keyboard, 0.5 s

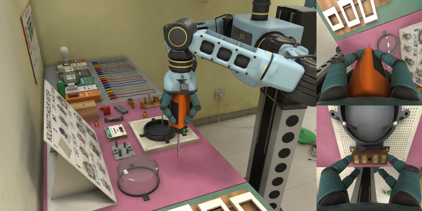R 100 529 979, 0 100 0, -35 0 94, 71, tips 19 -42 131, 19 45 131, -19 30 131, -19 -31 131. L 53 354 641, 0 100 0, -100 0 -2, 19, tips 19 18 130, 19 -18 130, -19 -17 130, -19 17 130. Base. Camera 612, -1 45 89, 100 1 0

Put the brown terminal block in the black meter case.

R> d1 f8 x13 thumb 0 -5 0 index 0 8 0 middle 0 7 0 ring 0 -7 0 L> x15 middle -1 0 0
